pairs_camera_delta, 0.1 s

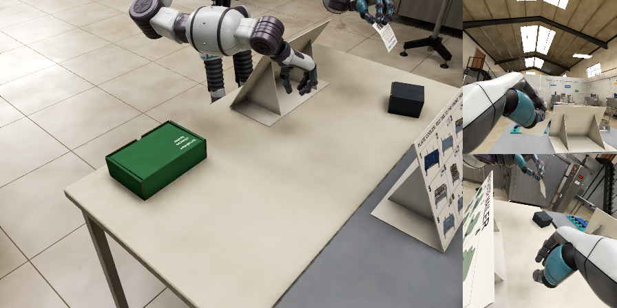R 213 -219 1301, 0 66 76, 99 -12 10, 18, tips 21 38 153, 30 77 155, 6 77 155. L 513 -465 1369, 10 90 -42, -64 38 67, 0, tips 22 -51 152, 31 -64 154, 6 -73 153. Base. Camera 1618, 0 -77 -63

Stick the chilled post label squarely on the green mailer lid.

R: position x=+0 y=+0 z=+0 grip=+1 thumb thumb_x=+0 thumb_y=+0 thumb_z=+0 index index_x=+0 index_y=+0 index_z=+0 middle middle_x=+0 middle_y=+0 middle_z=+0 | L: position x=-53 y=-13 z=-21 rotation rx=-3.3 ry=-0.3 rz=+5.2 thumb thumb_x=+4 thumb_y=-18 thumb_z=-7 index index_x=-2 index_y=+14 index_z=-6 middle middle_x=+0 middle_y=+4 middle_z=-2 | base forward=+0 left=+0 turn_left=+0.0
